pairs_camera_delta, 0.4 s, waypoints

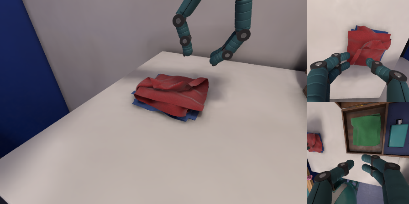R 416 -89 64, -27 69 67, 85 49 -16, 15, tips 0 -17 145, 12 16 147, -12 16 146. L 88 -92 266, -10 76 65, -94 -29 20, 32, tips 0 25 145, 12 -24 147, -12 -24 147. Base. Head 26 35. Camera 193, 0 -81 -58

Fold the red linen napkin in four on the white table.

R: position x=+0 y=+0 z=+0 thumb thumb_x=+0 thumb_y=+0 thumb_z=+0 index index_x=+0 index_y=-1 index_z=+0 middle middle_x=+0 middle_y=+0 middle_z=+0 | L: position x=-17 y=-6 z=-6 rotation rx=-4.9 ry=+4.3 rz=-2.6 grip=+1 thumb thumb_x=+0 thumb_y=+1 thumb_z=+0 index index_x=+0 index_y=-1 index_z=+0 middle middle_x=+0 middle_y=+0 middle_z=+0 | base forward=+0 left=+0 turn_left=+0.0
